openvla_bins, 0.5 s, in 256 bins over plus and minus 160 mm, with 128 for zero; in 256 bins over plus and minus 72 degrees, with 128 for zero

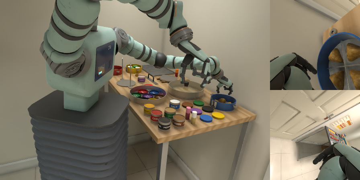R 166 -23 581, -14 97 21, 86 22 -45, 28, tips 12 11 105, 12 67 105, 6 36 62. L 501 15 1149, 12 71 69, -94 -15 32, 29, tips 12 -11 104, 12 -68 106, 6 -37 62. Base. Camera 503, 3 -92 -38

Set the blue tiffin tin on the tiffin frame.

128 128 128 128 128 128 91 128 128 128 128 128 128 128 128 128 109 119 105 114 107 110 92 128 128 128 128 128 128 128 128 128 128 128 128
